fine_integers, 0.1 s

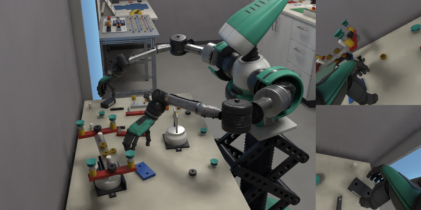R 638 -438 58, 0 -1 -100, 76 -66 1, 59, tips 15 10 124, 21 84 126, 4 84 125, -12 84 122, -27 87 109. L 584 90 56, 0 0 -100, -98 -20 0, 68, tips 15 -6 124, 21 -88 126, 4 -88 125, -12 -89 122, -28 -91 109. Base. Camera 787 1196 786, -23 -87 -44, -96 27 -3
63761,-43780,5759,28517,13007,1,5918,1505,973,12449,2094,8390,12565,412,8394,12537,-1239,8436,12165,-2745,8652,10887,58421,8971,5578,24280,-19896,-67,6766,1502,-577,12419,2096,-8839,12557,411,-8849,12535,-1242,-8904,12158,-2773,-9059,10856,0,0,0

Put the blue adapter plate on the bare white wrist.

63776,-43787,5719,28518,13005,6,5911,1520,950,12450,2092,8363,12564,409,8364,12535,-1242,8419,12164,-2744,8657,10885,58536,11472,6181,24430,-19714,-71,6836,1512,-550,12418,2096,-8908,12556,404,-8866,12529,-1246,-8887,12158,-2780,-9072,10871,0,8,5
